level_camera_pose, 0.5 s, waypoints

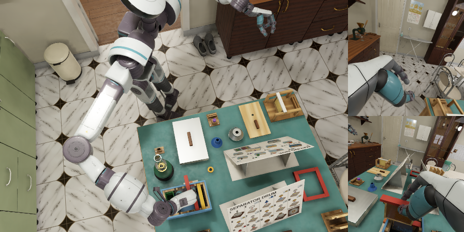R -19 1406 186, 8 93 37, 98 -14 13, 0, tips 30 41 154, 31 76 158, 8 43 95. L 479 1320 1103, 31 71 -63, -90 2 -43, 6, tips 29 -36 154, 30 -81 155, 7 -43 95. Base. Camera 1661, -6 92 39, 100 7 0
R495852296508593537598486513000t500500500i500500500m500500500 L620830526531571437410502457006t500500500i500500500m500500500 B500500500

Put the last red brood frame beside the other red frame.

R495854288508593536598486513000t501514496i499486496m500499500 L620830526531572438410502457006m500500501
